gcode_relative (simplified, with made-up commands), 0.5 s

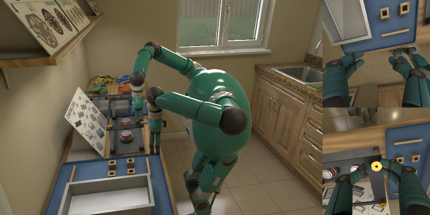R 415 88 186, 0 1 -100, 8 100 1, 18, tips 0 -19 145, 12 17 146, -12 16 146. L 360 342 199, 0 1 -100, -25 -97 -1, 57, tips 0 38 145, 12 -37 147, -12 -37 147. Base. Camera 456 1148 775, -13 -89 -43, -99 15 -1

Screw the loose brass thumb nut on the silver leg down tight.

T1 G91 G1 X0.9 Y-0.1 Z0.2 A0.1 B-0.1 C41.8 S25.1
T1 M100 (thumb) 0.0 -3.0 -0.5
T1 M100 (index) 0.0 3.4 0.1
T1 M100 (middle) 0.0 3.9 0.3
T2 G91 G1 X0.0 Y0.0 Z0.0 A0.0 B0.0 C0.0 S57.6
